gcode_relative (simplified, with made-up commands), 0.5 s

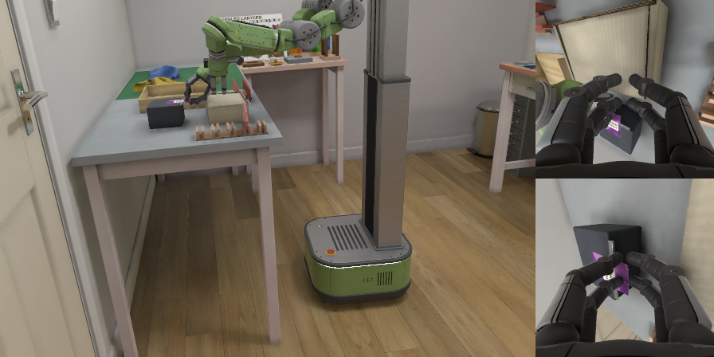R 683 96 980, 69 0 -72, -72 0 -69, 4, tips 18 -10 147, 18 10 147, -18 12 147, -18 -10 147. L 567 182 1025, 6 -50 -86, 0 87 -50, 8, tips 18 12 147, 18 -12 147, -18 -12 147, -18 12 146. Base. Camera 501 1908 1357, -5 -93 -38, -100 8 -6

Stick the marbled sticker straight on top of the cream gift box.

T1 G91 G1 X1.2 Y-0.1 Z4.2 A0.0 B0.0 C0.0 S0.5
T1 M100 (thumb) 0.0 7.1 -2.6
T1 M100 (index) 0.0 -10.1 -4.4
T1 M100 (middle) 0.0 -10.4 -4.7
T1 M100 (ring) 0.0 10.1 -5.0
T2 G91 G1 X-0.2 Y-0.1 Z0.1 A0.0 B0.0 C0.0 S8.6
